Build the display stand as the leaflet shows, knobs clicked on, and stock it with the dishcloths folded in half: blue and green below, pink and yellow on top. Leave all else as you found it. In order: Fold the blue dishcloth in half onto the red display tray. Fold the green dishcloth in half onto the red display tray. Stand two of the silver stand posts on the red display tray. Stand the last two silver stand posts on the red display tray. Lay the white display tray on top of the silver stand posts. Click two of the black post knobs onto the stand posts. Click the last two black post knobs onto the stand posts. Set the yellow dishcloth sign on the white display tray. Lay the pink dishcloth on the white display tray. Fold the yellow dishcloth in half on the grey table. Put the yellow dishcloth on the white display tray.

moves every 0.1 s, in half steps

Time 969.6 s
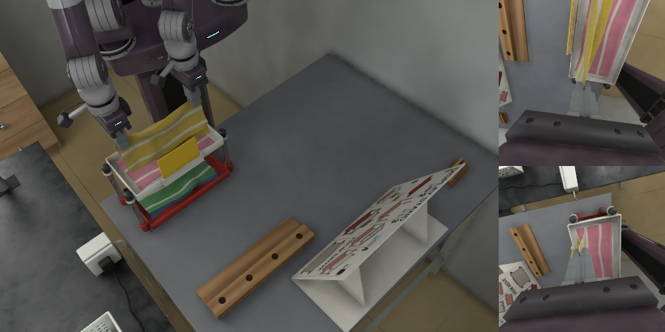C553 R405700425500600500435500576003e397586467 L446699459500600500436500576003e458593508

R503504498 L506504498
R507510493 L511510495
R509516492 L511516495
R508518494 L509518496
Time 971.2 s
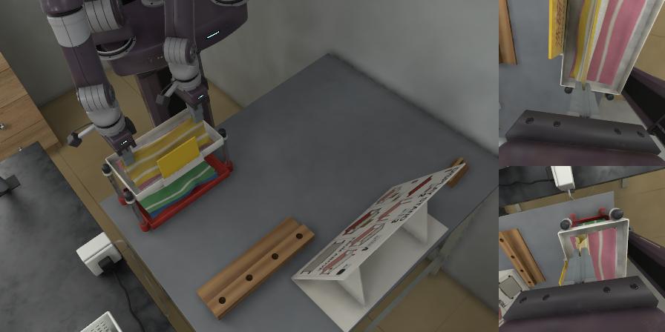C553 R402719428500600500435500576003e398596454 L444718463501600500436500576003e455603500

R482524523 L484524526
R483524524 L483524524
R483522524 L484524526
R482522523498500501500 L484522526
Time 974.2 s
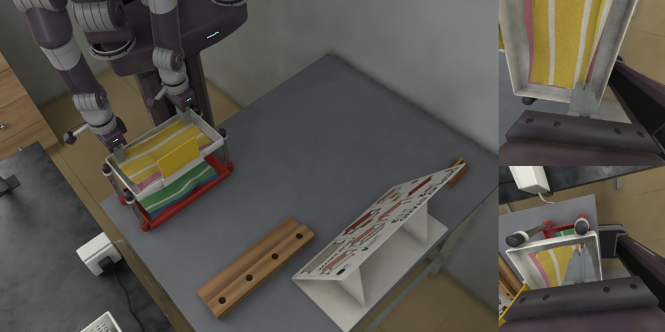C553 R389734443500600500435500576003e390606447 L432733476500600500436500577003e444611499

hold
hold
hold
hold
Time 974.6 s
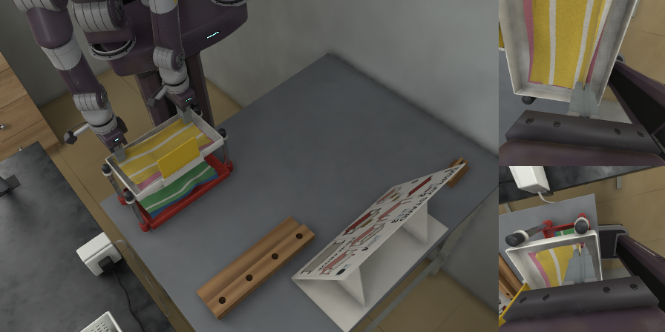C553 R390734443500600500435500576003e390606447 L433733476500600500436500576003e444611499

R512484489 L508488494
R523472477 L515476487
R529466472e521476524 L521468481
R528466473 L523466477
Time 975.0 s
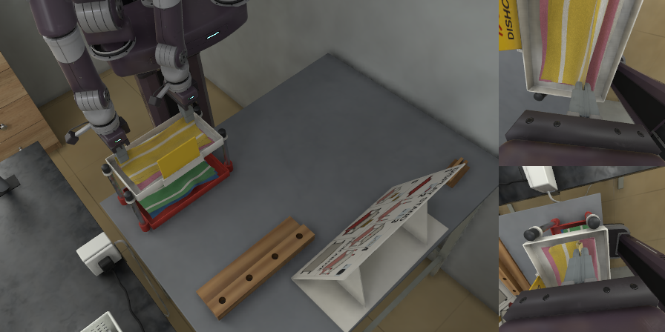C553 R394729438500600500435500576003e393602450 L436728473500600500436500576003e447608500

R527462472 L525464476
R527462469 L525462473
R527464472 L525466473
R526466475 L525468473
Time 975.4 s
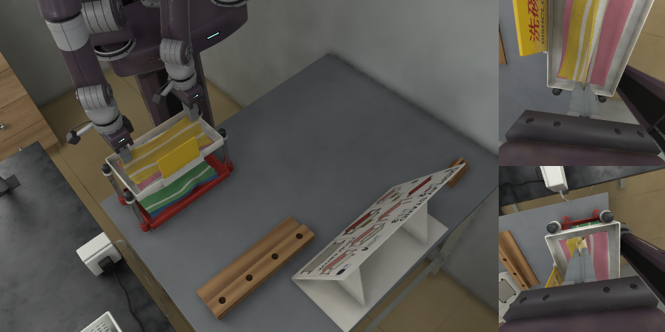C553 R399721432500600500435500576003e397598455 L441721467500600500436500576003e452604501

R525472476 L525472473
R525476476 L523476474
R521478478 L521480478
R521482481 L519482482
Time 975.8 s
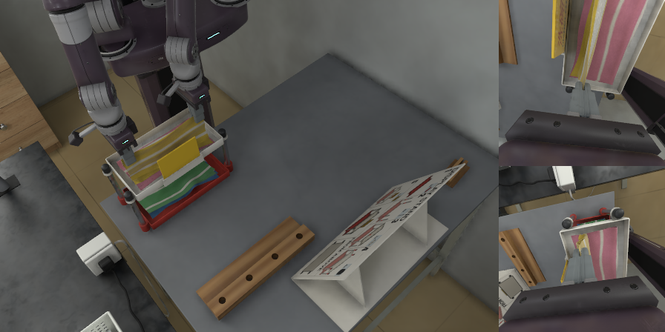C553 R404717426500600500435500576003e399595456 L446716461500600500436500576003e456602500

R517486486 L516486484
R510490490 L510490490
R503496498 L505498497
R501504502 L501504502
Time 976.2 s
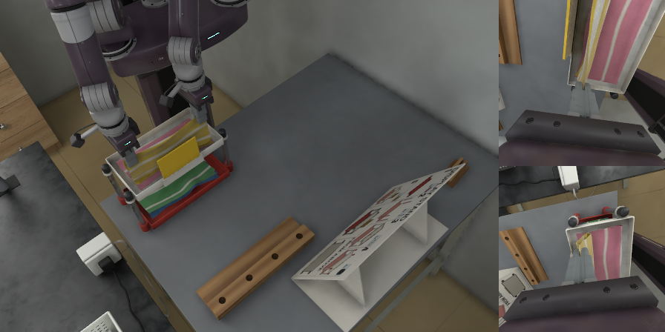C553 R406716424500600500435500576003e400595456 L447715459500600500436500576003e457602500

R499510503 L501510504
R501512504 L499514506
R499514506 L499516506
R497516507 L497516507
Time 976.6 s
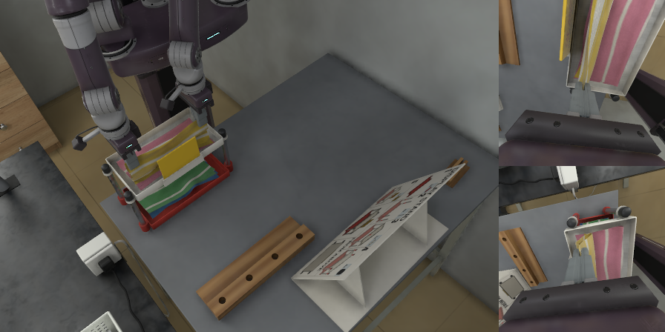C553 R406719424500600500435500576003e400597455 L447718459500600500436500576003e457604499

R492516510 L494516512
R486516519 L488516518
R481516525 L481516525
R477516530 L477516530
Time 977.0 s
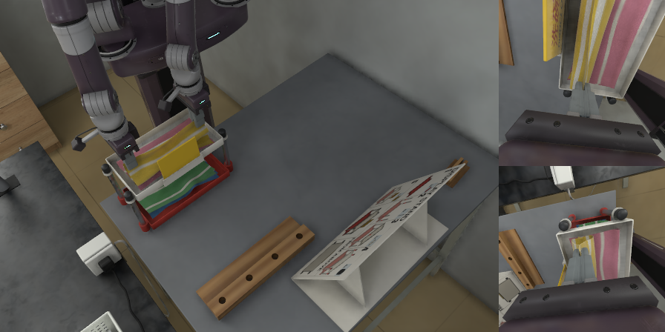C553 R403723428500600500435500576003e399599453 L444722463500600500435500576003e455606498

R477518530 L478518532
R479520529 L479520529
R479520526 L481522528
R479520526 L481522528
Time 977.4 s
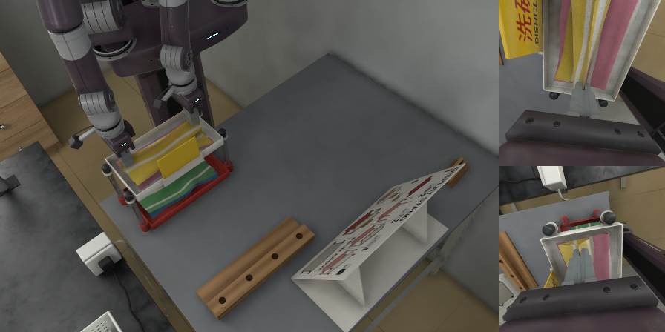C553 R398727433500600500435500576003e397601451 L439727469500600500436500576003e451607499

R479520526 L481520528
R479520526 L481520525
R480520524 L483520524
R483518521 L484518523
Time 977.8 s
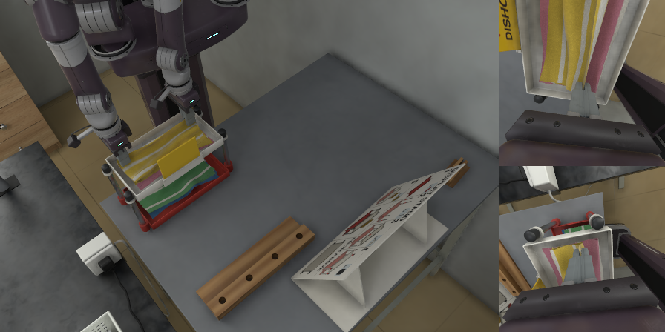C553 R394732439500600500435500576003e394604449 L435731473500600500436500576003e447610499

R489512515 L490512517
hold
hold
hold
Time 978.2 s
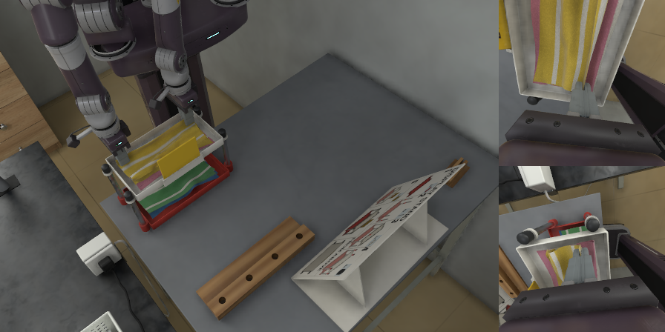C553 R393733440500600500435500576003e393606448 L434732475500600500436500577003e445611499

hold
hold
R508482494 L508482494
R514466485 L514468485
R521458481 L521458481
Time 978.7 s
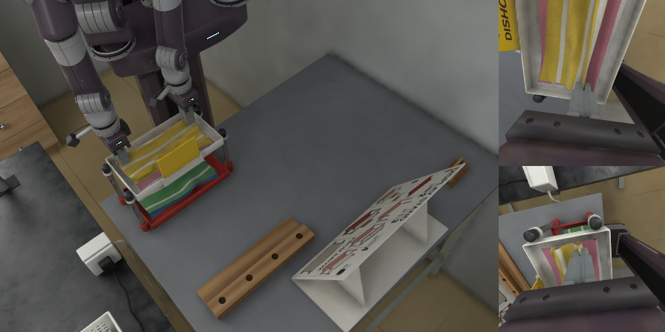C553 R394730438500600500435500576003e394603450 L436729473500600500436500577003e447609499

R524454479 L522456480
R526448475 L526450475
R527444472 L527444469
R528442471 L527442469
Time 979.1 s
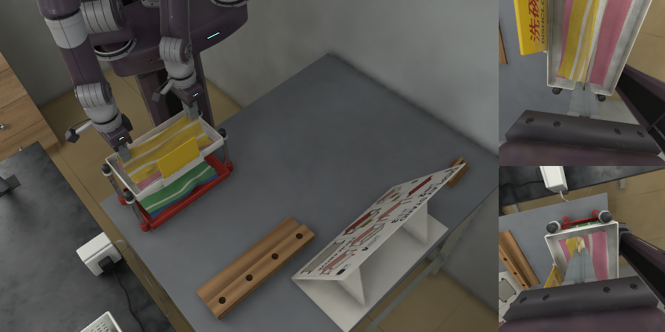C553 R399720432500600500435500576003e396596456 L441719467500600500436500576003e453603502

R527444472 L527446472
R525450476 L523452477
R519458482 L518458480
R516462484 L516464484
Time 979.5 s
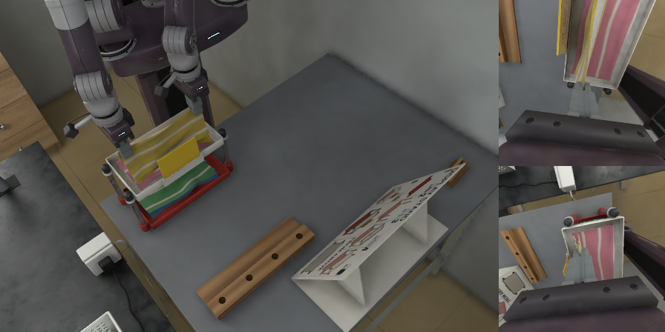C553 R404710426499600500435500576003e398591462 L446709461500600500436500576003e457598504

R515466487 L514468488
R512472492 L510472490
R508478494 L507476493
R504486499 L504486499
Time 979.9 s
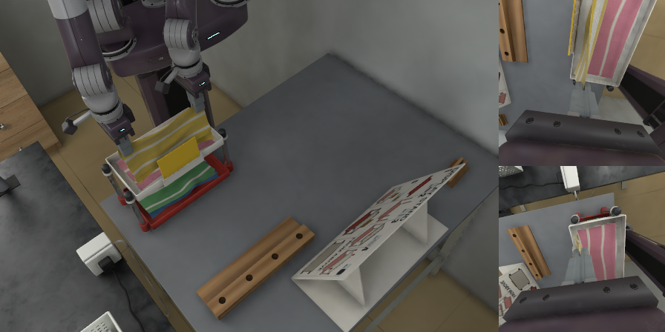C553 R406704423499600500435500576003e398589464 L448703458500600500435500576003e459596506

hold
hold
hold
R501498502
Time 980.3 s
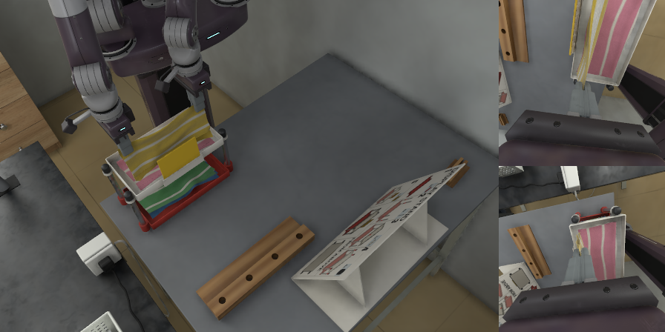C553 R406703423500600500435500576003e398589465 L448702458500600500436500576003e459596506

hold
hold
hold
hold
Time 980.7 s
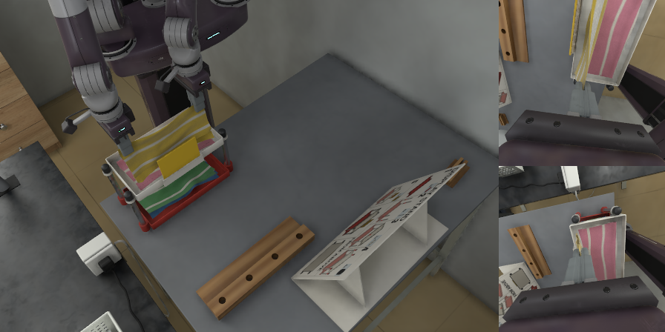C553 R406703423500600500435500576003e398589464 L448702458500600500436500576003e459596506

hold
hold
hold
hold
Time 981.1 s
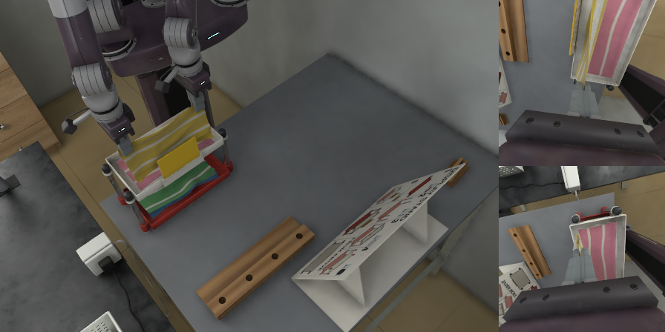C553 R406703423500600500435500576003e398589464 L448702458500600500436500576003e459596506

hold
hold
hold
hold
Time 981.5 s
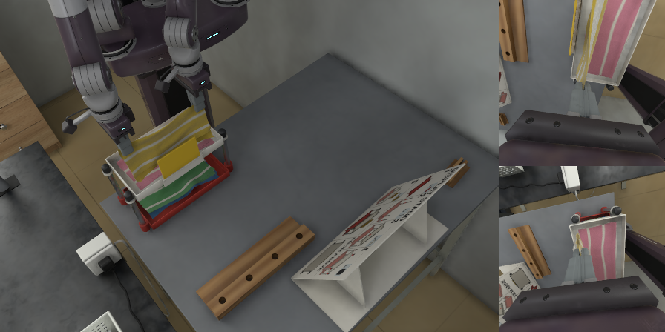C553 R406703423500600500435500576003e398589464 L448702458500600500436500576003e459596506

R503508501 L501508502
R504518499 L499520503
R504524499 L501524504
R503524501 L501524504
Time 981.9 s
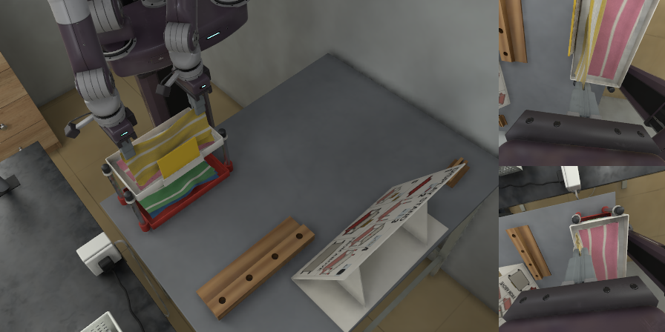C553 R407707423499600500435500576003e399591462 L448706458500600500436500576003e458598504

R501522502 L499524506
R499520503 L499522506
R497520507 L496520508
R494520512 L494520512
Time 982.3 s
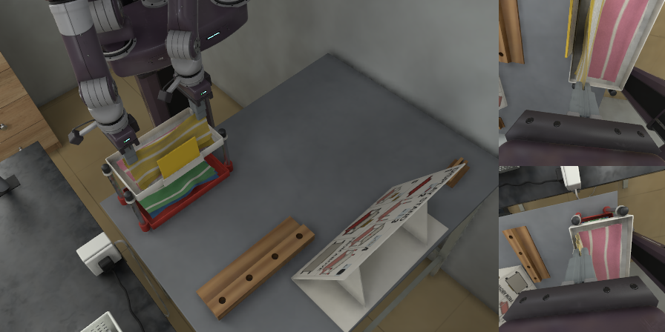C553 R407712423500600500435500576003e400593458 L447711459500600500436500576003e458600502

R489518515 L493520515
R486514519 L491518516
R484514523 L488516518
R481514525 L486518519
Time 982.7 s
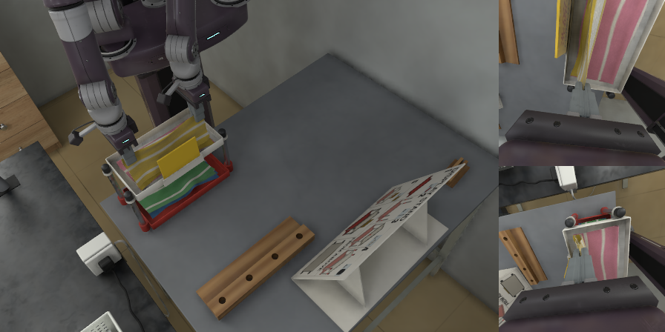C553 R404716426500600500435500576003e399595457 L445715462500600500436500576003e456602501

R480516524 L486520519
R483520524 L485520520
R483524524 L484522523
R483524524 L485524525
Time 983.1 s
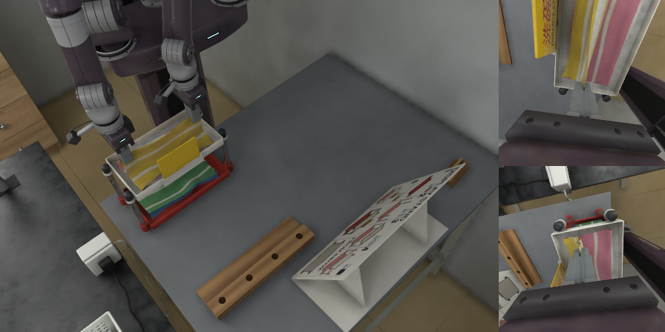C553 R400721431500600500435500576003e397597455 L442720465500600500436500576003e453604500

R483524524 L484526526
R482524523 L483524524
R483524521 L484524523
R483524521 L484522523
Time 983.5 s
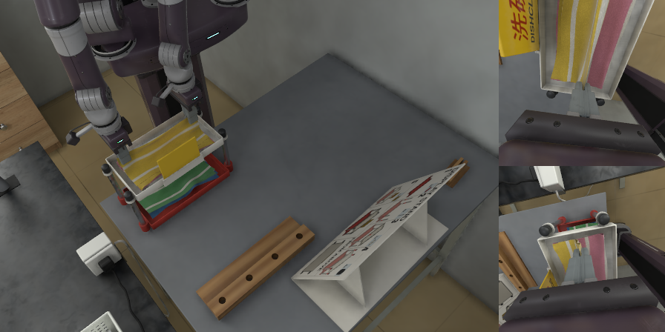C553 R396726435500600500435500576003e395600453 L438726470500600500436500577003e450607500

R483524521 L484522523
R485522520 L484520523
R485522520 L486520522
R486520519 L488518521
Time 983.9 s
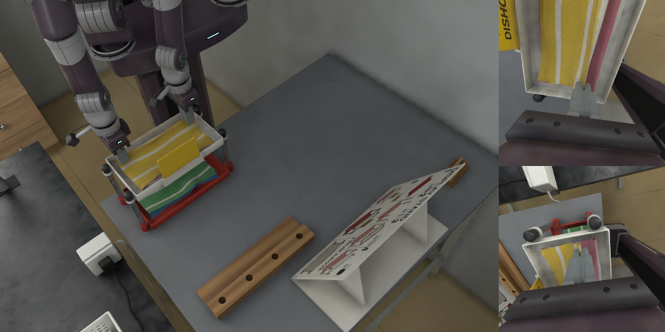C553 R393732439500600500435500576003e393604449 L435731474500600500436500576003e446610499

R492512513 L493512515
R497502507 L497504507
hold
hold
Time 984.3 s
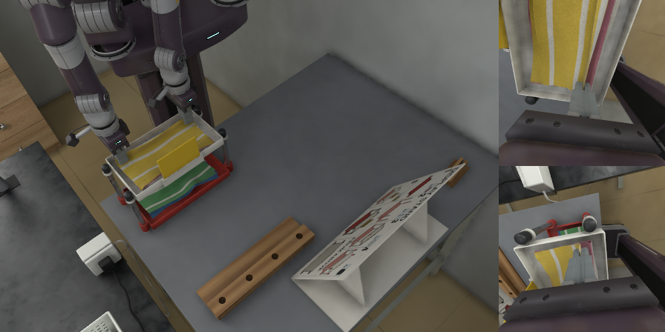C553 R392733441500600500435500576003e392606449 L434732475500600500436500577003e445611499

R501498502500500500510 L502498503500500500510
R499498503500500500506 L499498503500500500506
hold
L499498503
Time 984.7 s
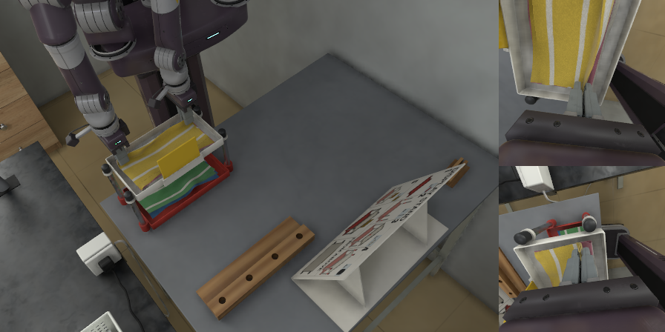C553 R392733441500600500435500576007e392606449 L433732475500600500436500577007e445611499

R501498502500500500509 L499498503500500500509
R501498504 L499498506
R499498506 L497498507500500500503
R496496508 L496496508
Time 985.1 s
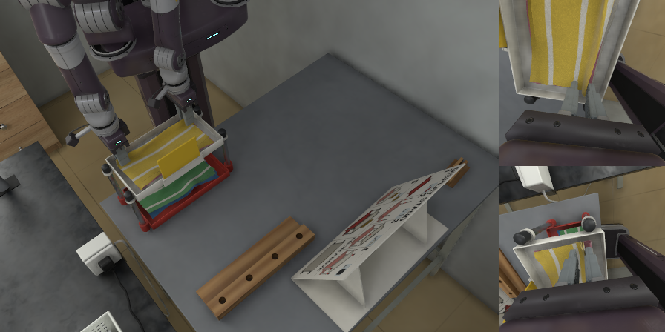C553 R392733441500600500435500576016e392606449 L433732476500600500436500576018e444611500

R494494512 L492494510
R492490513 L492492513
R492486513498500501507 L492488513500500500506
R494476512 L495476511
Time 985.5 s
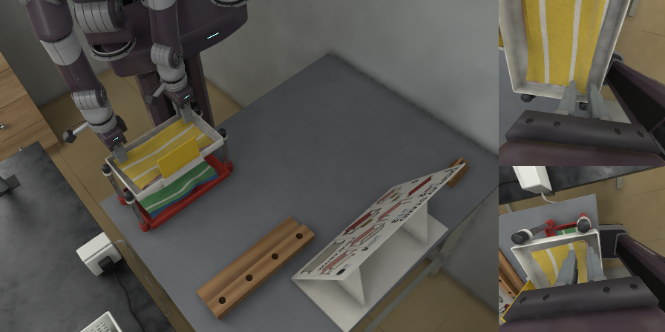C553 R390732443500600500435500576023e390604450 L431731478500600500436500577024e443609501

R497464509501500502505 L496464508500500500505
R499452506 L497454507
R501446504500500500516 L499448506500500500516
R499444503 L499444503
